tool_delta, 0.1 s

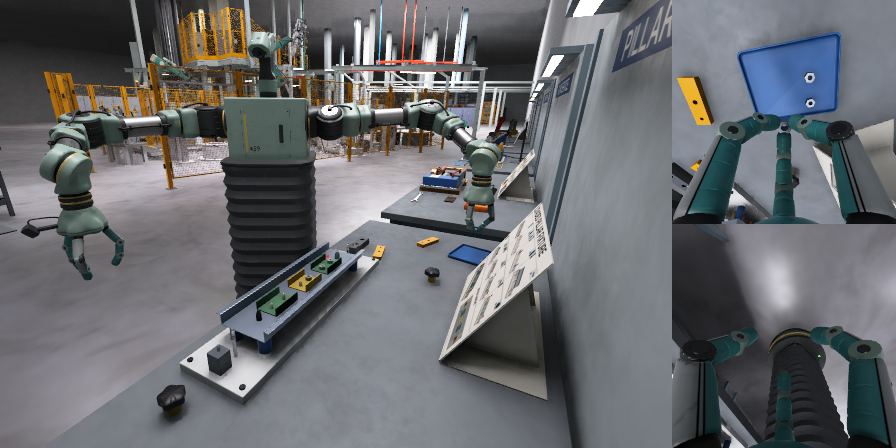R -582 356 704, 0 100 0, -30 0 95, 69, tips 0 -42 147, 37 21 147, -37 21 146. L 478 376 1045, 1 100 -1, 92 -1 -39, 12, tips 0 15 146, 12 -7 146, -11 -7 145. Base. Camera 492, 0 33 94, 100 -1 0

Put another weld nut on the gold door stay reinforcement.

R500499500500500500501t500500500i500500500m500500500 L436449492500500525488t500491496i489506494m509508494 B500500500
